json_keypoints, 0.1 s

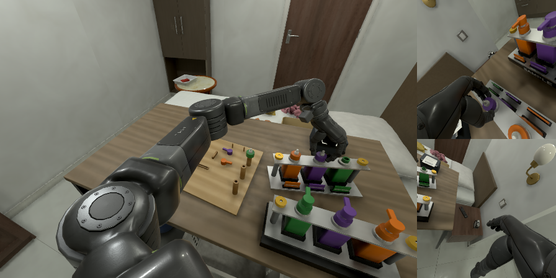R 366 -336 1190, 0 0 -100, 100 0 0, 96, tips 15 -12 123, 21 106 124, 4 106 125, -13 107 122, -28 104 102. L 605 195 982, 0 0 -100, -39 92 0, 27, tips 14 -26 124, 24 -68 125, 6 -67 125, -10 -41 58, -22 -41 53. Base. Head 54 37. Camera 65 69 1396, 44 65 -62, 81 -59 -3
{"right": {"points": [366.9, -336.0, 1309.8, 308.4, -335.7, 1190.0, 424.4, -335.8, 1189.6], "thumb": [15.0, -12.1, 123.1], "index": [21.1, 105.7, 124.2], "middle": [4.0, 106.3, 125.3], "ring": [-12.5, 106.7, 121.6], "little": [-28.2, 104.4, 102.2]}, "left": {"points": [604.9, 195.2, 1101.6, 595.5, 217.0, 981.7, 613.6, 174.0, 981.5], "thumb": [13.9, -25.8, 124.4], "index": [23.8, -67.7, 125.3], "middle": [5.8, -67.2, 125.3], "ring": [-10.0, -41.1, 58.4], "little": [-21.5, -40.9, 52.8]}, "base": [0.0, 0.0, 0.000], "head": [0.942, 0.647]}

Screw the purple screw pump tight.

{"right": {"points": [365.4, -335.7, 1310.3, 307.0, -335.2, 1190.5, 423.0, -335.3, 1190.1], "thumb": [14.9, -12.0, 123.1]}, "left": {"points": [604.2, 195.9, 1101.7, 586.9, 213.3, 981.8, 620.4, 178.9, 981.6], "thumb": [14.9, -25.8, 124.4], "index": [23.9, -69.0, 125.4], "middle": [5.8, -68.6, 125.4], "ring": [-9.7, -41.0, 59.7], "little": [-21.2, -40.4, 54.0]}}
